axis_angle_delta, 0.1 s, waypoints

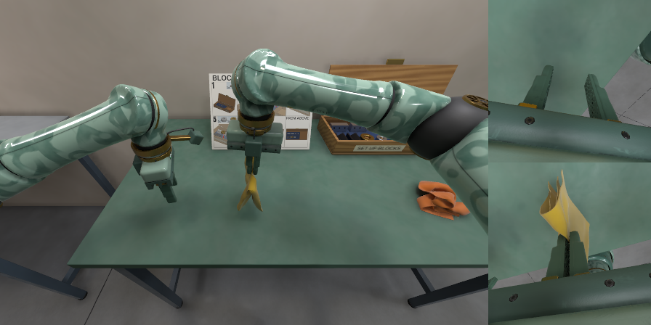R 473 -22 1034, 1 1 -100, -12 -99 -1, 3. L 439 179 994, 0 1 -100, -97 -24 0, 43. Base. Head 0 43. Camera 163 0 1343, 73 0 -68, 0 -100 0

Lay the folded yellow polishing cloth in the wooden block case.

right position: 0.0 -0.3 1.4; rotation: 0.00 0.09 -1.00 2.4; gripper: 0.1
left position: -0.1 0.0 0.0; rotation: -0.80 -0.20 -0.57 0.1
head: 0.8 0.0
